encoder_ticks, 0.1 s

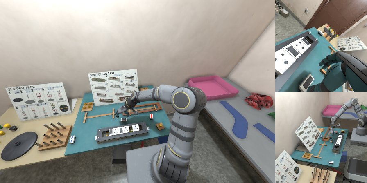R joints 35 29 55 118 21 34 -89, 397 190 86, -1 0 -100, 8 100 0, 57, tips 12 5 105, 18 74 105, 3 74 106. Torso joints 518. Base. Head -10 44. Camera 20 145 695, 71 -12 -69, -17 -98 0
2447,2383,2671,3393,2291,2430,1040,57,12,5,105,18,74,105,3,74,106,518,0,0,2048,1935,2548

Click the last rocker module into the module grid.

2428,2413,2642,3422,2302,2325,1062,57,12,5,105,18,74,105,3,75,106,518,0,0,2048,1935,2548
